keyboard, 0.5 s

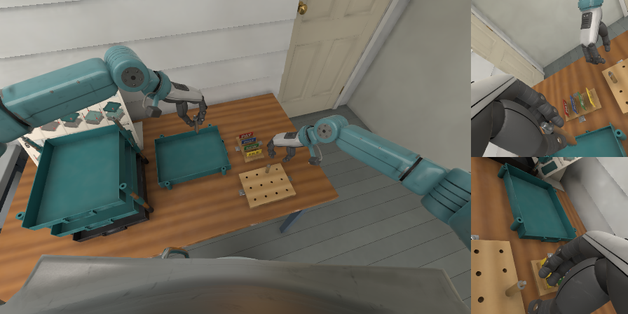R 160 575 388, 0 100 0, -85 0 52, 30, tips 15 24 125, 24 69 126, 7 69 126. L -121 408 405, 1 100 0, -80 0 -60, 8, tips 15 -35 124, 24 -58 126, 7 -59 125. Base. Camera 715, 0 83 56, 100 0 0

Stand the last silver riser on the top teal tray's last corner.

R> a22 f70 w3 L> a1 r1 x8
